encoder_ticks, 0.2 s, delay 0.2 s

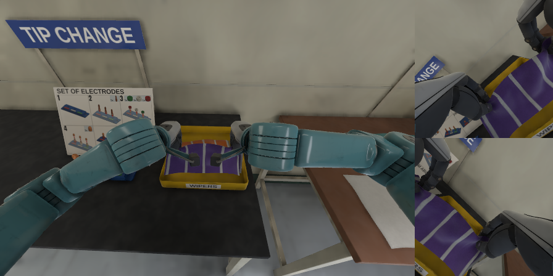R joints 82 31 -76 133 32 -105 85, 465 -84 204, 24 0 -97, 97 0 24, 0, tips 16 41 123, 21 55 125, 4 53 124. L joints 62 25 -56 134 19 -114 65, 465 93 204, 23 0 -97, -97 0 -23, 0, tips 16 -40 123, 21 -53 125, 4 -55 124. Torso joints 295. Base. Head 0 43. Camera 156 1 536, 73 0 -68, 0 -100 0
2983,2403,1187,3559,2410,849,3018,0,16,41,123,21,55,125,4,53,124,2755,2330,1415,3568,2259,755,2792,0,16,-40,123,21,-53,125,4,-55,124,295,0,0,2048,2047,2537

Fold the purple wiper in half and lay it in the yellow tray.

2983,2403,1187,3559,2410,849,3018,0,17,48,120,21,48,122,4,53,124,2755,2330,1415,3568,2259,755,2792,0,16,-48,120,21,-47,122,4,-53,123,295,0,0,2048,2047,2537
